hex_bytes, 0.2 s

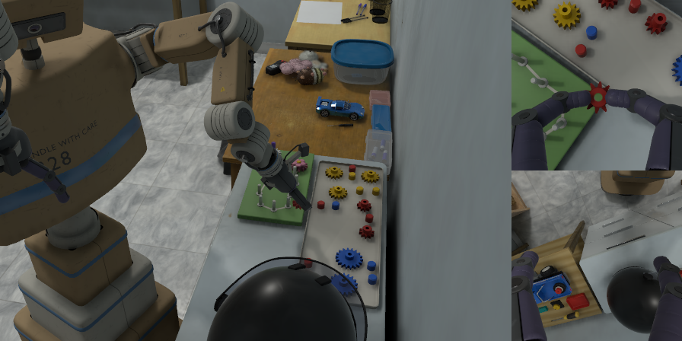R -327 499 545, 0 100 0, 57 0 82, 126, tips 0 -74 146, 0 74 147. L 102 788 931, 48 84 23, 45 -1 -89, 13, tips 0 17 130, 0 -13 130. Base. Camera 856, 0 60 80, 100 0 0

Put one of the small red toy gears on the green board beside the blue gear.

80080080080080080000080080080080080080082D5987FE8CD7FF6C1FFF8007F17F38008227ED800800800
